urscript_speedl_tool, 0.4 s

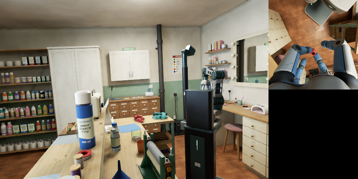R 833 276 1811, 0 100 0, -65 0 76, 13, tips 0 -17 157, 47 0 157, 0 15 158, -47 0 158. Base. Camera 564, -1 10 99, 100 6 0

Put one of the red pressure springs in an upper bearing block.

speedl(in_tool([0.000, 0.000, 0.000, 0.00, 0.00, 0.00]), a=5)
rq_move(255)
set_thumb([0.000, 0.000, 0.000])
set_index([0.000, 0.000, 0.000])
set_middle([0.000, 0.000, 0.000])
set_ring([0.000, 0.000, 0.000])
set_base([-0.044, 0.000, -0.059])
